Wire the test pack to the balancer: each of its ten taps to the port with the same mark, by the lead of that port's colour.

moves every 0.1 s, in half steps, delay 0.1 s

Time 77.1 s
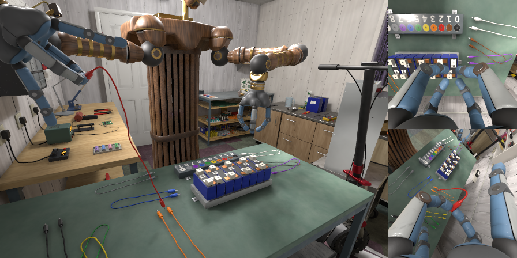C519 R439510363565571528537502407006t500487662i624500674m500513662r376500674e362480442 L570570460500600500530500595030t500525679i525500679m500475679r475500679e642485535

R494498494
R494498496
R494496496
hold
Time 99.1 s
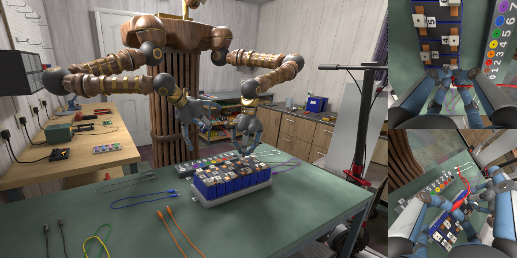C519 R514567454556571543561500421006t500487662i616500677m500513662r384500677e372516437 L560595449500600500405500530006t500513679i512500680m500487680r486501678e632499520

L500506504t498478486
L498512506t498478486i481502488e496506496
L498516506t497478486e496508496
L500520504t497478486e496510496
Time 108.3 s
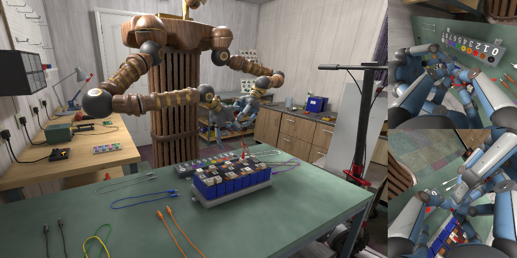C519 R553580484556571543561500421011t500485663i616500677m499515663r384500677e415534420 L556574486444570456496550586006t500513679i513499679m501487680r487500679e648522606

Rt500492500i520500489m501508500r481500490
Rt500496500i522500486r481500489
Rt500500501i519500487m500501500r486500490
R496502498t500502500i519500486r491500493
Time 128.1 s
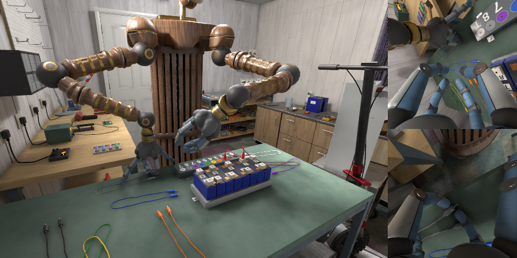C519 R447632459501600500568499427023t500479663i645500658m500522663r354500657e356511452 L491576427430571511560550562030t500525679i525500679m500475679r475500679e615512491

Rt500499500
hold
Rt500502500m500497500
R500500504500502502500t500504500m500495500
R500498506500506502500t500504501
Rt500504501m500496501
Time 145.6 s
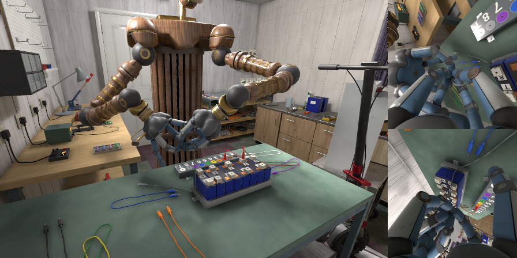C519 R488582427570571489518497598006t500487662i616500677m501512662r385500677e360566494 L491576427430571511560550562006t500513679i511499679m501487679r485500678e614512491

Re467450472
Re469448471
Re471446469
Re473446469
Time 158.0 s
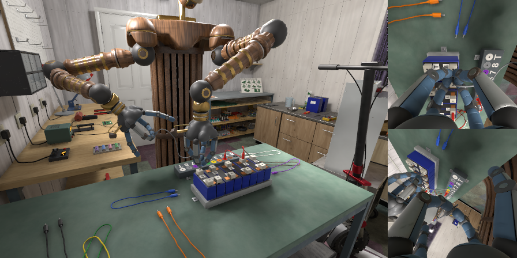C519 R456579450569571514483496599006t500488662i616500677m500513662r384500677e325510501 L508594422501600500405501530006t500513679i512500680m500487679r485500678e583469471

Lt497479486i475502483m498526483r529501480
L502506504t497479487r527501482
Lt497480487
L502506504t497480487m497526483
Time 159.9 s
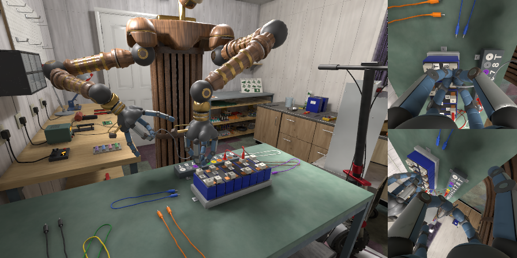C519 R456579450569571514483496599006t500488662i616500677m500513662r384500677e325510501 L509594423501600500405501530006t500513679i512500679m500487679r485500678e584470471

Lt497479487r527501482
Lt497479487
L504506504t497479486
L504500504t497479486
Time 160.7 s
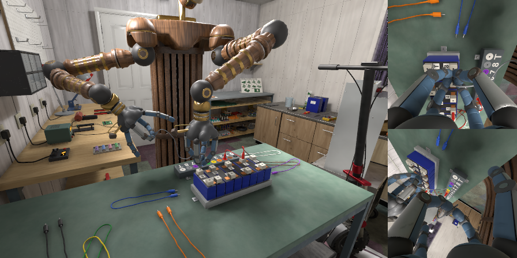C519 R456579450569571514483496599006t500488662i616500677m500513662r384500677e325510501 L509594422501600500405500530006t500513678i511500679m500487679r485500678e584470472

L500504502t497485491m497518489r521501487
L500508502t497484490r523501486e492506496
L500508504t497484490e492506496
Lt497484490e498508498
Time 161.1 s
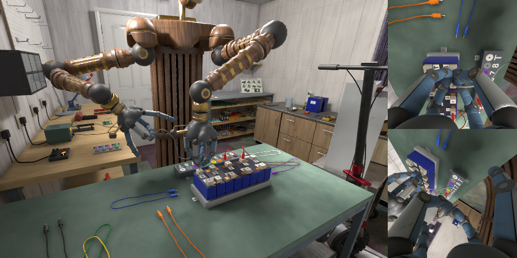C519 R456579450569571514483496599006t500488662i616500677m500513662r384500677e325510501 L508595422501600500405501530006t500513679i512500680m500487679r485500678e583470471

Lt497482489i481502488m497521487r525501484
Lt497480488i478502486m497524485r527501482
Lt497479486i476502484m497526483r529501480
L502502504t497479487
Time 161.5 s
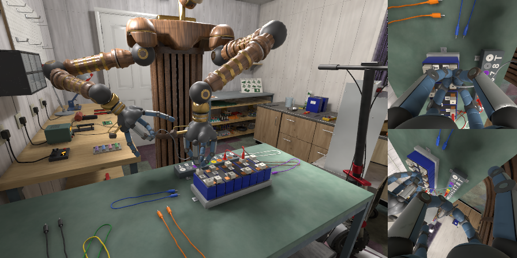C519 R456579450569571514483496599006t500488662i616500677m500513662r384500677e325510501 L508595422501600500405501530006t500513679i512500679m500487679r485500678e583471471

L502508504t497480487r528501481
L504514506t497480487r527502482
L504520506t497480487
L502524506t497480487e492518494
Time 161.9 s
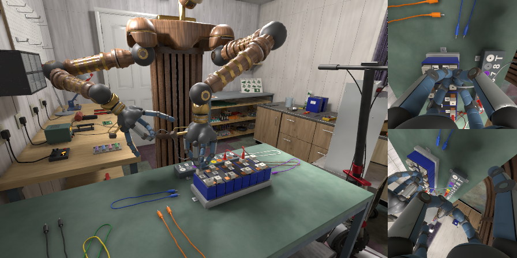C519 R456579450569571514483496599006t500488662i616500677m500513662r384500677e325510501 L508596422501600500405501530006t500513678i511500679m500487679r485500678e583471471

L502530504t497480487e492520494
L504528504t500481488i472501480m500528481r527500482e492520494
L504528504
hold
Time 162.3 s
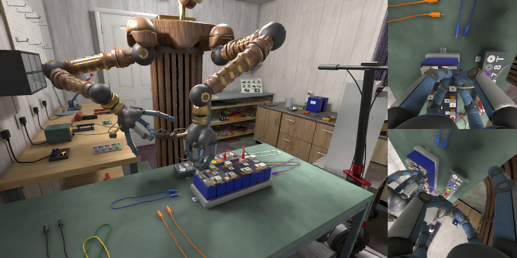C519 R456579450569571514483497599006t500488662i616500677m500513662r384500677e325510501 L508598423500600499405501530005t500512678i511499679m500487679r485500678e583472471

hold
hold
L504516506
L504506506
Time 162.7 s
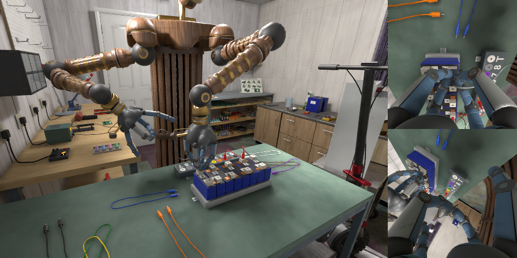C519 R456579450569571514483496599006t500488662i616500677m500513662r384500677e325510501 L508598423501600500405501530005t500512678i511499679m500487678r485500678e582472470

L504502504
L502498504
L502496504
L502494504
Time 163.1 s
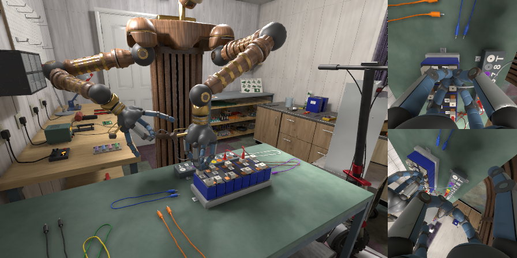C519 R456579450569571514483496599006t500488662i616500677m500513662r384500677e325510501 L508597423501600500405501530006t500513678i511499679m500487679r485500678e583472471

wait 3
L502498504t500490494i485500491m500515491r514500492
L502502504t500499500i499500500m500501500r501500500
Lt500501500i501500500m500499500r499500500
L502500504t500502500i501500500m500499500r498500500
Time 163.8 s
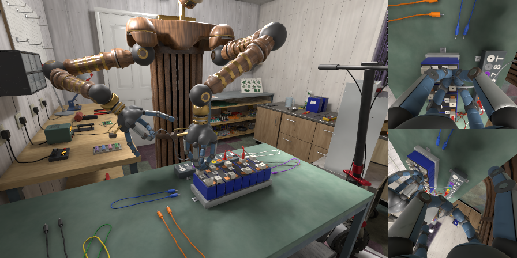C519 R456579450569571514483496599006t500488662i616500677m500513662r384500677e325510501 L508597423501600500405501530008t500514679i512499680m501486679r484500679e583472471

L502486504t500502499i501500499m500498499r498500499
L502466504t500502499i502500499m500498499r498500499e502482504
L502456504t500508499i511500498m499491499r492500500e500476504
L500454504t500509500i512500500m499491500r492500501e498474504
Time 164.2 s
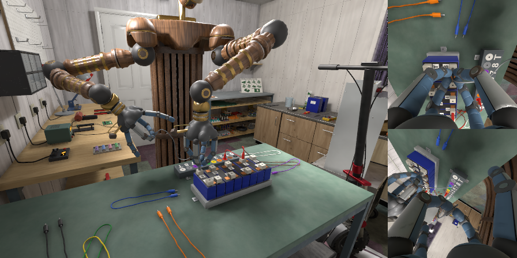C519 R456579450569571514483496599006t500488662i616500677m500513662r384500677e325510501 L508593423501600500405501530013t500517678i514500679m501484678r482500678e584470471

L500438502i509500501r494500501e502466508
L498424504500502502500m500496501r498500501e507460512
L495432512498514506500
L491452524497530512500
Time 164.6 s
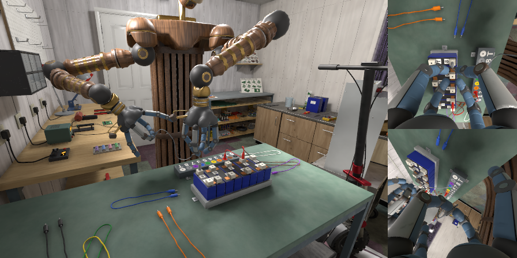C519 R456579450569571514483496599006t500488662i616500677m500513662r384500677e325510501 L508579423499600499405500532029t500525679i525500679m500476679r475500679e585461474

L488476535495546518500
L486496537491556522500e555526519
L482506539487560525500e559534521
L480508541485560525500e557542521
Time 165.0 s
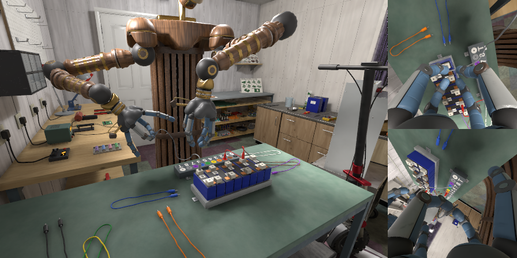C519 R456579450569571514483496599006t500488662i616500677m500513662r384500677e325510501 L504575430485599496424491565030t500525679i525500679m500476679r475500679e596460479

L480508543481560523500e557546523
L480510543479558523500e557550525
L480508543475556523500e553546528
L482508543473556523500e549550528
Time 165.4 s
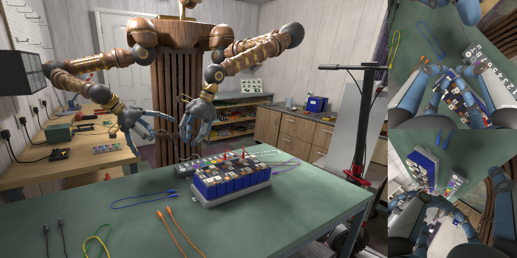C519 R456579450569571514483496599006t500488662i616500677m500513662r384500677e325510501 L498576438466594492463494593030t500525679i525500679m500476679r475500679e608469485

L482510543469556521500e545552528
L480510543467554522500e541554528
L480510543465552520500e541556530
R504502504 L482508541463550520500e537552530
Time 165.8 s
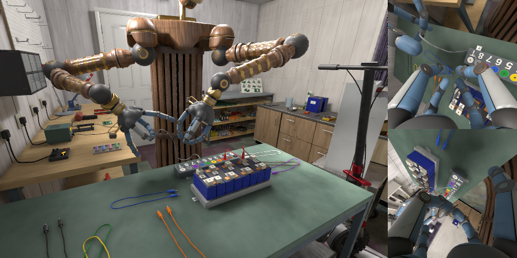C519 R456579450569571514483496599006t500488662i616500677m500513662r384500677e325510501 L493578447448584489504516599030t500525679i525500679m500476679r475500679e618479491

R522522507 L482510541463544518500e531546527
R543542510 L484508537465538516500
R555554511498500500500 L489506527473530513500
R561554513 L493504518482518509500
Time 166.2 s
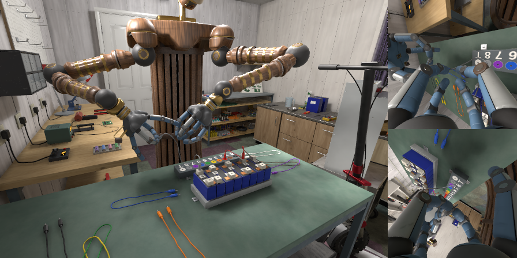C519 R462586451569571515483496598006t500488662i616500677m500513662r384500677e327514498 L488580455434574486531544585030t500525679i525500679m500476679r475500679e625489498

R563540513 L496500510490508504500
R561520513
R553494512
R545474510
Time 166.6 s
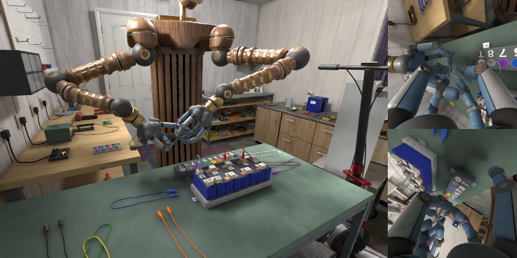C519 R476593454569571515483497598006t500488662i616500677m500513662r384500677e333523488 L487580456431571485534550580030t500525679i525500679m500476679r475500679e627492500

R540464508
R534466508
R520478505
L500500504
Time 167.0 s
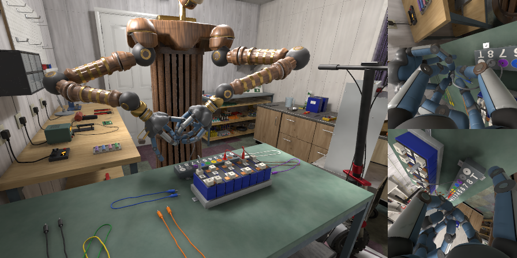C519 R484586455569571514483497599006t500488662i616500677m500513662r384500677e337523480 L487580456431571485534550580030t500525679i525500679m500476679r475500679e627492500

hold
hold
R502498502
hold
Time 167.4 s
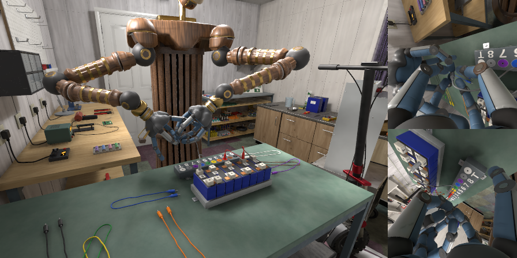C519 R484586455569571514483497599006t500488662i616500677m500513662r384500677e338523480 L487580456431571485534550580030t500525679i525499679m500476679r475500679e627492500

hold
Lt500496500i494501500m500505500r505500500
hold
Lt500496501i494501500m500505500r506500500
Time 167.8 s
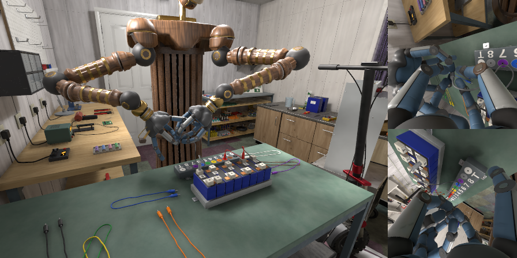C519 R484586455569571514483497599006t500488662i616500677m500513662r384500677e338523480 L487580456431571485534550580026t500523679i523499680m500477679r477500679e627492500

Lt500496501i492500499m500506500r506500500
Lt500495500i492500499m500505500r506500500
Lt500494499i491501498m500506499r506500499
Lt500494499i491501498m500506499r504500499
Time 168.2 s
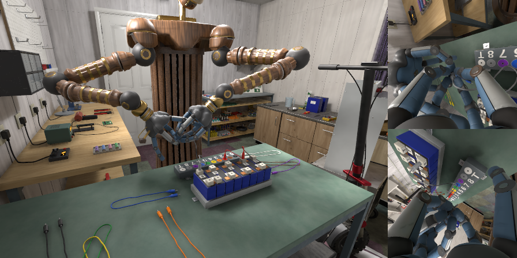C519 R484586455569571514483497599006t500488662i616500677m501513662r384500677e338523480 L487580456431571485534550580015t500518679i518499681m500483679r483500680e627492500

Lt500495500i491501498m500506500r501500499
Lt500501500i492501499m500501500
Lt500497498i492501496m500506497r507500497
Lt500489493i483501488m500516489r518500490
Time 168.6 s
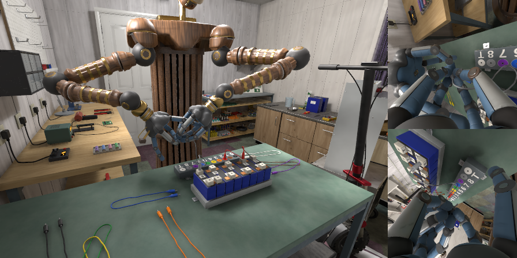C519 R484586455569571514483497599006t500488662i616500677m501513662r384500677e338523480 L487580456431571485534550580010t500516680i513499681m500485680r484500680e627492500

Lt500482489i474501481m500525483r528500483
Lt500481488i471501479m500527481r529500481
Lm500526482
Li472501481
Rm497484488r501500500
hold
Rt500506496m499491494
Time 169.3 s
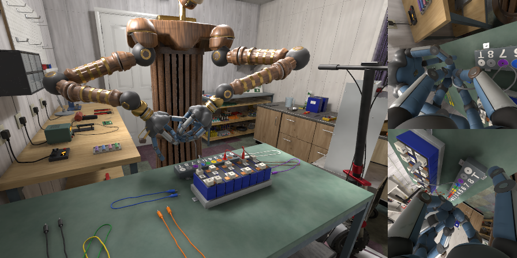C519 R484586455569571514483497599006t500488662i616500677m501513662r384500677e338523480 L487580456431571485534550580006t500513678i512499679m500487678r486500679e627492500

Rt500501500m500499500r499500500
Rt500499500m500501500
Rt500498499m500501499
Rt500498499m500502499
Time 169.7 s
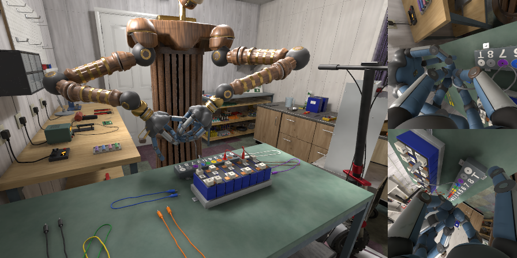C519 R484586455569571514483497599008t500487663i616500677m501515664r384500677e338523480 L487580456431571485534550580006t500513678i512499679m500487678r486500679e627492500

Rt500497499m500502499
Rt500493500i511500494m499507500r489500494
Ri520500489m498508500r481500489
Ri520500488r480500488
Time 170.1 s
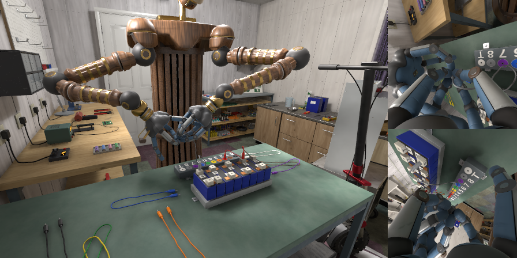C519 R484586455569571514483497599018t500481662i620500674m501519663r379500674e338523480 L487580456431571485534550580006t500513678i512499679m500487678r486500679e627492500

Ri515500490m499502500r481500487
R500500504i512500491m500499500r481500486
R494504502r480500485
R490508502i506500495r480500484
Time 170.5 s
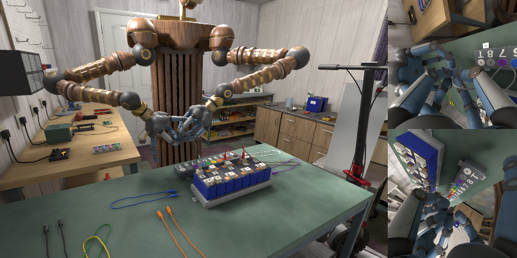C519 R483587455569571514483497599025t500478662i641500662m500523663r369500669e338522480 L487580456432571485534549580006t500513678i512499679m500487678r486500679e627492500

R488510503i504500497r479500482e494498510
R482516501r482500483
R470526497r484501484
R454522496r488501487 L502502504496506498500
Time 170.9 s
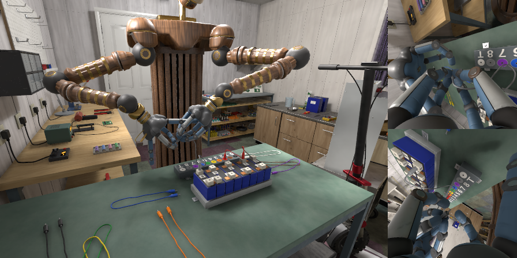C519 R479591455569571514483497599024t500478662i647500657m500522663r351500655e336522482 L487580456432572485535549580006t500513678i512499679m500487678r486500679e626491499

R440500495r498500498 L504504504489514488500
R430472491r504500504 L506506504483524477500e462442464
R425444487r507500507 L508510506476536467500m499526482
R435440477504504506500r507500506 L510512506476542463500
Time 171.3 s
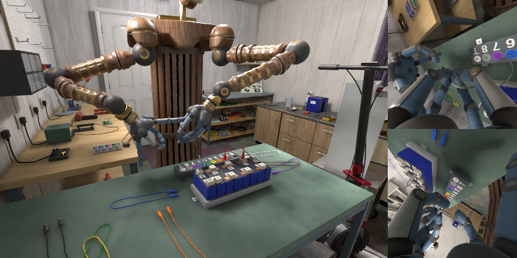C519 R465588452569571514483497599024t500478662i646500657m500522663r349500652e330518494 L488582456439578487551551569006t500513678i512499679m500487678r486500679e623485495

R454458458511512516500r504500504e493436474 L510512506478544463500e428420451
R481486435517524525500e514430419 L512512503480546463500e422424454
R508516416522534533500e540434374 L514512501482548465500e420436460
R526536407522540539500e564468361 L512512501486548465500
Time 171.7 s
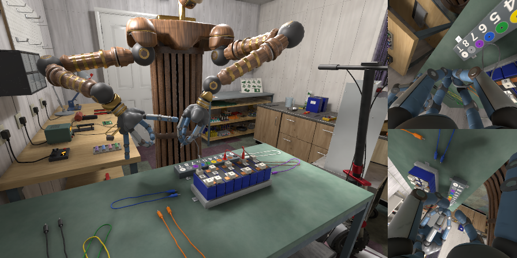C519 R457582440560579512498486599024t500478662i646500657m500522663r353500657e328504490 L491586457460591492584541537006t500513678i512499679m500487678r486500679e608468485

R531542402520544543500e578492364 L510512504490550464500
R532544404516548543500e590486368 L506512506492552464500e438500467
R532546404512552541500e602476371 L506512508494554466500e442522469
R531546402508552542500e613476381 L508518506499550468500e432512469
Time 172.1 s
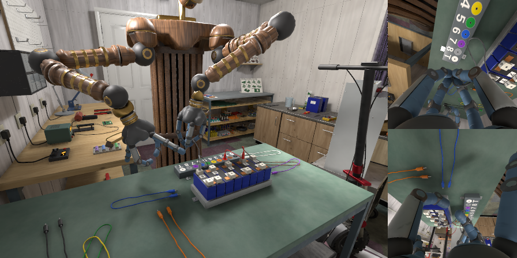C519 R463593418537593509538477590024t500478662i646500657m500522663r354500658e345499461 L494589457482598497598517498006t500513678i512499679m500487678r486500679e593461477

R532544404504550540500e619486392 L510526506501544472500e431508471
R528542413500548538500e616494408 L508538506501532480500e447518476
R523536427497542532500e605500429 L504546504500516490500e471530483
R519528443495532524500e584504450 L504544506e485534489
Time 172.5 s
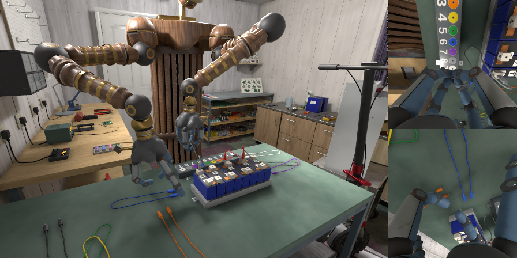C519 R469603397511599503573490568024t500478662i646500657m500522663r354500658e370495438 L496596458500600500595500469006t500513678i512499679m500487678r486500679e580463471

R512518461495522516500e561506467 L502522506
R507510482496512510500 L500504504
R502504494
hold
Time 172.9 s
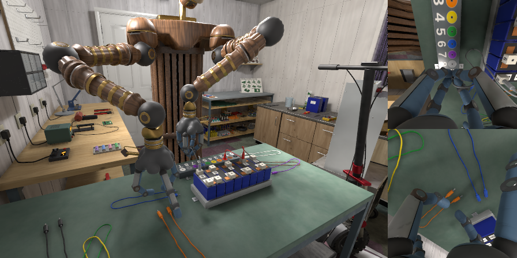C519 R471607389500600501582499557024t500478662i646500657m500522663r354500658e383495431 L496601458500600500595500469006t500513678i512499679m500487678r486500679e578467470

hold
R502498504
hold
hold
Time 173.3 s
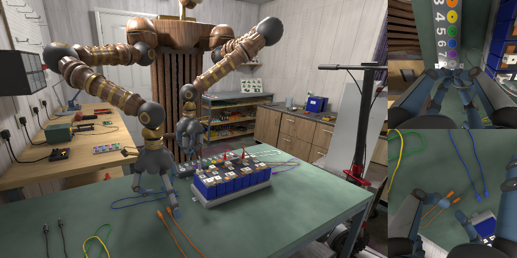C519 R471607389500600500582499557024t500478662i646500657m500522663r354500658e383496431 L496601458500600500595500469006t500513678i512499679m500487678r486500679e578467470

R502496504500502500500 Lt499482489i473502481m498526483
hold
hold
R502498502 L500514502
